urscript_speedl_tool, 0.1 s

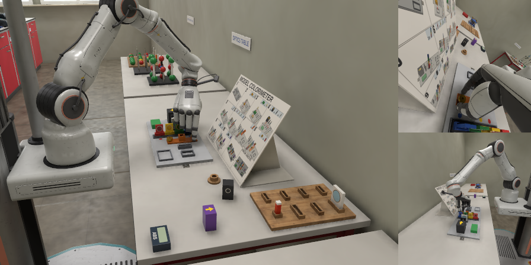R -26 552 1259, -1 100 0, -4 0 -100, 15, tips 20 41 177, 24 91 178, 9 64 99, -14 58 89, -30 58 80. Base. Camera 592, 0 40 92, 100 1 0

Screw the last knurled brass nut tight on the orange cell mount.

speedl(in_tool([0.000, 0.000, 0.000, 0.00, 0.00, 0.00]), a=5)
rq_move(242)
set_thumb([-0.055, 0.041, -0.002])
set_index([0.052, -0.036, 0.000])
set_middle([0.000, 0.000, 0.000])
set_ring([0.000, 0.000, 0.000])
set_little([0.000, 0.000, 0.000])
set_base([0.000, 0.000, 0.00])
